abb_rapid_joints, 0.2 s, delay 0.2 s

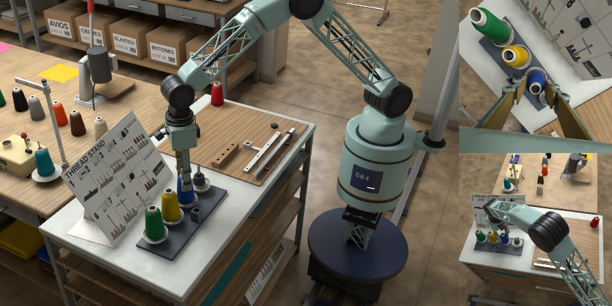R joints 35 41 84 0 55 9, 747 -498 134, 0 0 -100, -69 -72 0, 52. Torso joints 67. Camera 1784 256 1155, -71 -40 -58, -48 88 0
MoveAbsJ [34.8,41.2,83.5,0.1,55.3,8.8], vmax, fine, tool0;
g_MoveTo 52.1;
Set_torso [66.7];

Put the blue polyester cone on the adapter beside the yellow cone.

g_MoveTo 70.6;
